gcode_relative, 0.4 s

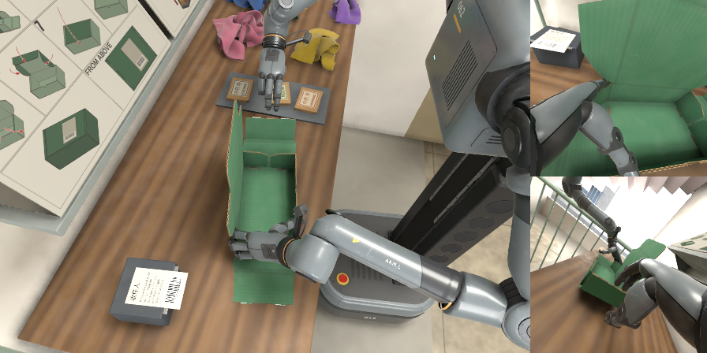R 468 -131 137, -1 37 -93, 4 93 37, 52, tips 17 12 124, 27 81 124, 6 81 124, -13 40 67. L 450 212 50, -2 -73 -68, -94 -22 26, 96, tips 17 37 106, 32 -130 106, 6 -131 107, -21 -131 104. Base. Camera 424 581 808, 5 -56 -83, -99 -11 2

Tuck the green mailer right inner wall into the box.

T1 G91 G1 X-0.1 Y13.0 Z-37.8 A1.9 B-2.1 C0.5 S52.3
T2 M100 (index) 0.1 -0.5 -1.2
T2 M100 (ring) -0.2 -0.3 -1.2
